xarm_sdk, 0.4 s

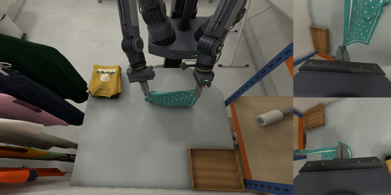R 502 -228 191, 56 26 -79, 0 -95 -31, 1. L 503 7 192, 47 1 -88, -88 0 -47, 2. Base. Camera 817 -208 817, -42 -3 -91, -3 100 -2
right.set_servo_cartesian([502.3, -228.3, 190.6, -158.8, -31.9, -11.5])
right.set_gripper_position(11)
left.set_servo_cartesian([502.5, 6.7, 191.8, -152.0, 0.2, -89.6])
left.set_gripper_position(14)
base.move(0.0, 0.0, 0.0)

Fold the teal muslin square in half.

right.set_servo_cartesian([534.0, -228.5, 164.4, -158.8, -32.1, -11.6])
right.set_gripper_position(0)
left.set_servo_cartesian([533.9, 7.3, 165.3, -151.9, 0.2, -89.7])
left.set_gripper_position(2)
base.move(0.0, 0.2, 0.0)
